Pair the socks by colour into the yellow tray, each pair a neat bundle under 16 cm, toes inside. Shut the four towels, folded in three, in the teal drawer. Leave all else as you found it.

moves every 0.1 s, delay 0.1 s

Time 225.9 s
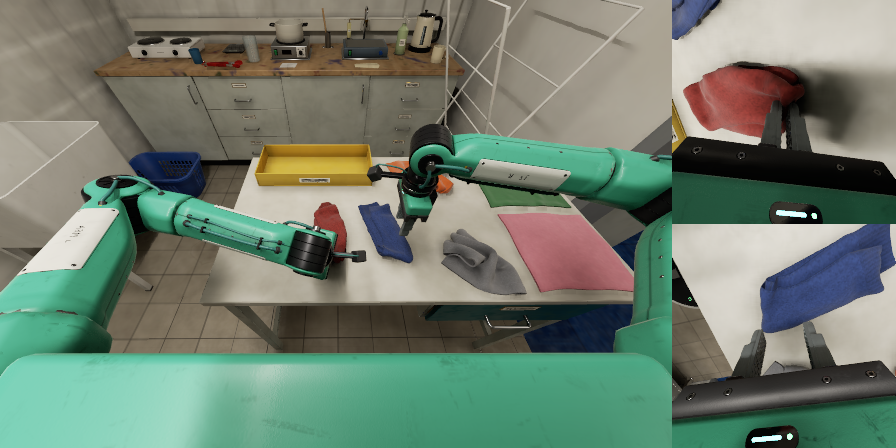C552 R542615336499600500503500600044e630559307 L494639330515586548475550417007e397580323 E500552

L500499499500500500519
hold
hold
hold
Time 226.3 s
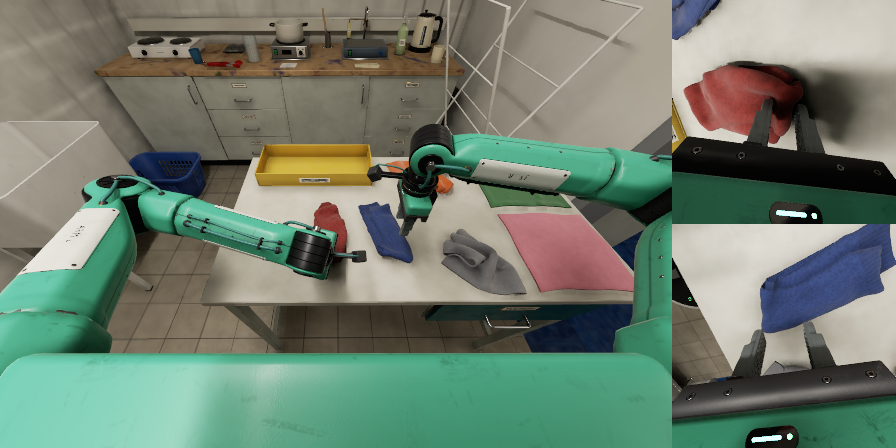C552 R542615336499600500503500600044e630559307 L494639330515587548475550417026e397580324 E500552

L499499498
hold
L499499498
L499498498
L499497497
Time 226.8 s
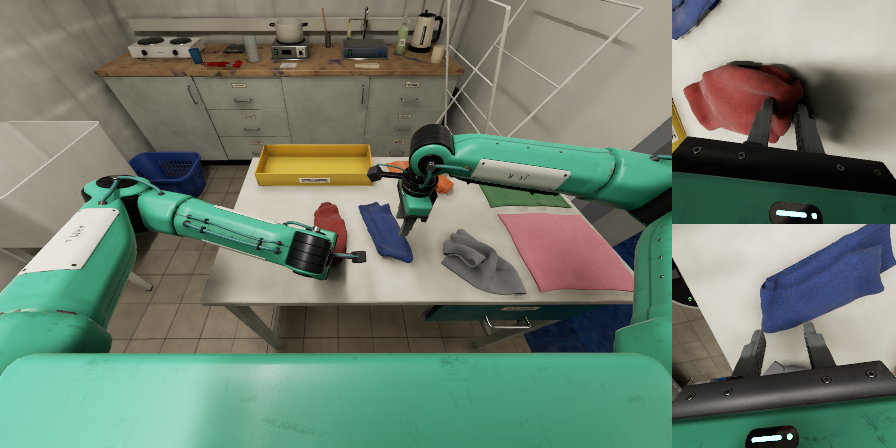C552 R542615336499600500503500600044e630559307 L494639330515587548475550417026e397580323 E500552

L498496494
L498494491
L497492490
L497491489499500500500
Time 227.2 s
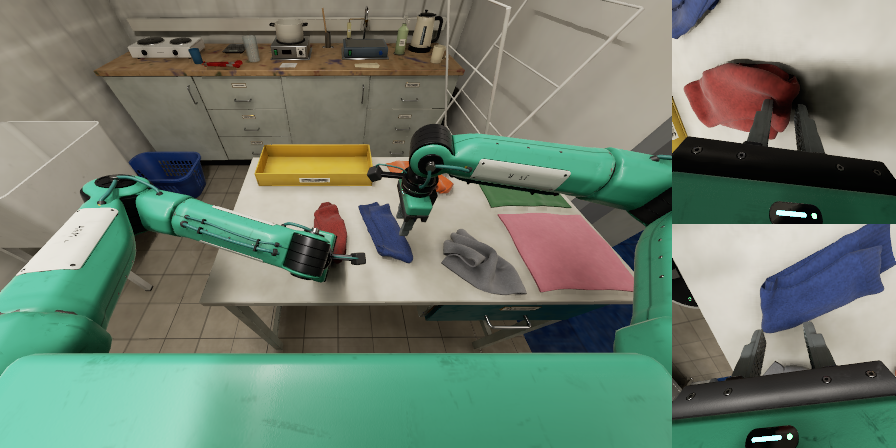C552 R542615336499600500503500600044e630559307 L494637327515586548475550417026e397580324 E500552

L496486488496499501500
L496481489493499502500
L496478489491499502500
L495477490490498502500
